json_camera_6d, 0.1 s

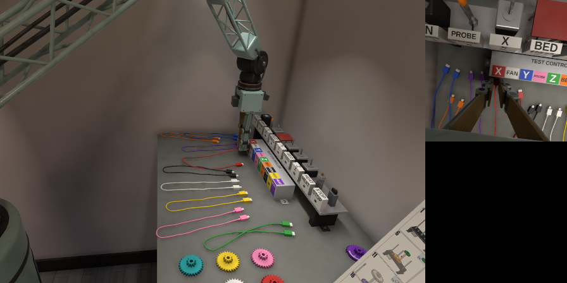R 124 11 1156, -6 89 46, 17 46 -87, 15. Base. Camera 573, 8 -89 -45
{"arm": {"position": [0.124, 0.011, 1.156], "rotation": [0.984, -0.028, 0.175, 0.168, 0.460, -0.872], "gripper": 0.015}, "base": [0.000, 0.000, 0.000]}

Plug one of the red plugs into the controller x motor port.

{"arm": {"position": [0.128, 0.011, 1.158], "rotation": [0.984, -0.029, 0.174, 0.168, 0.461, -0.872], "gripper": 0.000}, "base": [0.000, 0.000, 0.000]}
